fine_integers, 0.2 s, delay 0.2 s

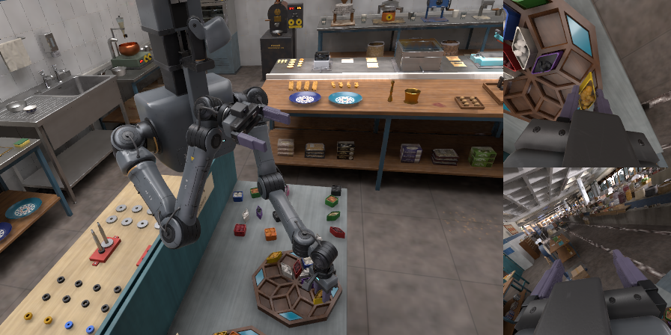R 502 -1 776, 95 30 -8, 27 -93 -26, 94. L 560 135 92, 0 1 -100, 100 -5 0, 30. Base. Camera 1066 -426 1143, -71 44 -55, 57 81 -8
50161,-85,77552,-20600,-409,-18294,9400,55990,13479,9203,-22716,-21653,-61,3039,0,0,0

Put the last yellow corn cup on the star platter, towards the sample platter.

50156,-76,77577,-20599,-415,-18286,9400,57015,11845,8961,-22905,-21454,-62,2548,-4,-3,-1
